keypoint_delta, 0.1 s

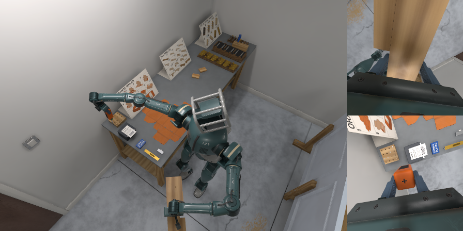R -492 1241 891, 14 98 16, 76 0 -65, 42. L 17 1367 193, -1 100 -1, -100 -1 -7, 76. Base. Camera 1614, 1 82 57, 100 -1 0

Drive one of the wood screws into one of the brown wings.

R500505516497502487491501511 L500498500511500501491499500 B500500500
